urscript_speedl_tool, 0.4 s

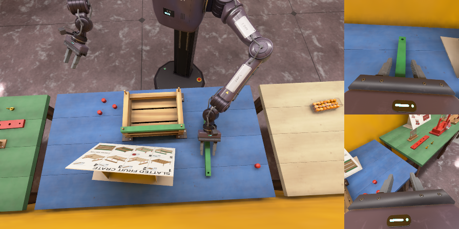R -527 750 561, -51 57 -64, -78 -1 62, 46. L 180 945 137, -3 57 -82, -100 0 4, 52. Base. Camera 975, -1 94 35, 100 1 0

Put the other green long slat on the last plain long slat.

speedl(in_tool([0.000, 0.000, 0.000, 0.00, 0.00, 0.00]), a=5) # right
rq_move(148) # right
speedl(in_tool([-0.013, -0.001, 0.014, 0.00, 0.00, 0.00]), a=5) # left
rq_move(134) # left
set_base([0.000, 0.000, 0.000])
